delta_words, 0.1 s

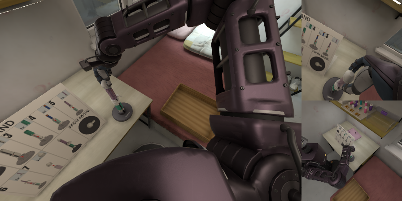R -182 318 260, -2 97 -25, -75 15 64, 38, tips 13 14 105, 20 65 106, 6 65 105, -8 33 54, -19 33 48. Base. Camera 1360, 0 87 50, 100 0 0

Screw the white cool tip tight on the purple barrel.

R left 1 ccw 25 tipleft 1 close 1t500500500i500500500m500500500r500500501l501499503 B500500500
